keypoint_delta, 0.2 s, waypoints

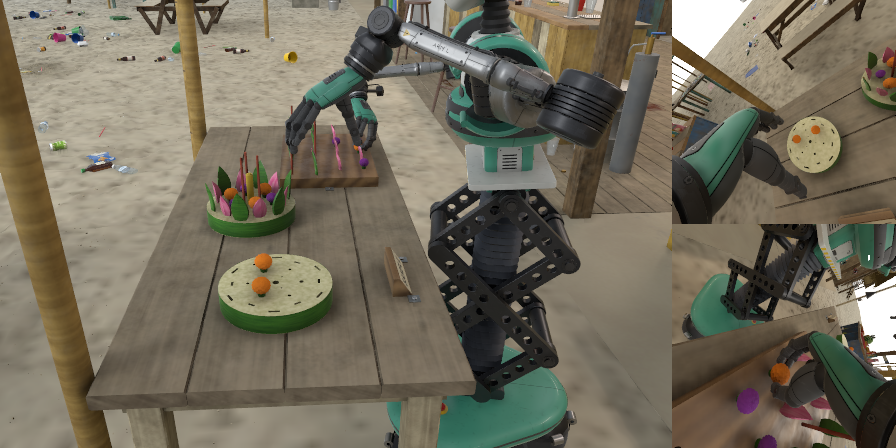R 76 583 1704, -28 94 -18, 55 1 -84, 30, tips 15 24 124, 24 69 125, 7 69 125, -10 41 62, -21 40 56. L -18 331 979, 0 100 0, 98 0 18, 96, tips 15 12 123, 21 -106 124, 4 -106 125, -13 -107 122, -28 -104 102. Base. Camera 612, 0 45 89, 100 0 0

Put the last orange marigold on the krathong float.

R500470501508501486492500510t500503499i500499500m500499500r500500500l500500500 L499500500 B500500500
